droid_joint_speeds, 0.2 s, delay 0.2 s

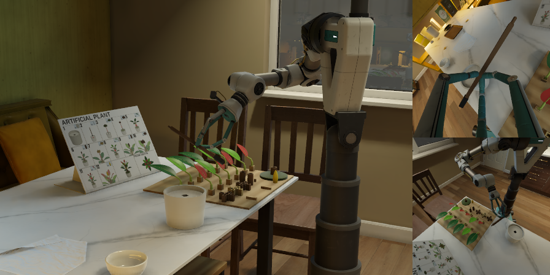R joints -32 62 10 134 -131 39 -16, 426 -211 230, 68 37 -63, -30 -64 -70, 5, tips 0 -13 199, 5 5 199, -5 5 198. Torso joints 467. Base. Camera 656 1736 698, -13 -97 -22, -99 13 1

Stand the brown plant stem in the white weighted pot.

[0.14, -0.13, -0.26, 0.00, -0.43, -0.32, -0.41, 1.00, 0.000, 0.000, 0.000, 0.000, 0.000, 0.000, 0.000, 0.000, 0.000, 0.002, 0.000, 0.000, 0.00]
